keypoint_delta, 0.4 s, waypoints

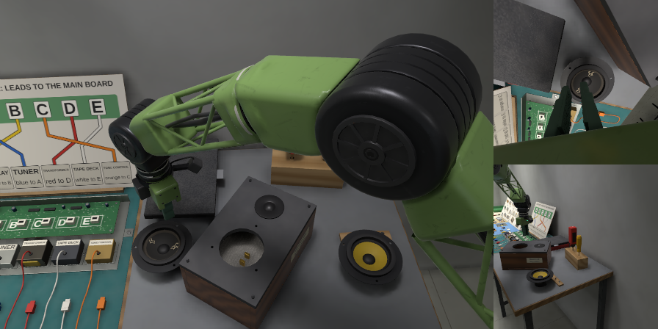R -190 719 540, 1 100 0, 54 -1 -84, 17. Base. Camera 840, -2 72 69, 100 2 0

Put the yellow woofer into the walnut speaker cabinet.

R641475492499500499498500498 B500500500
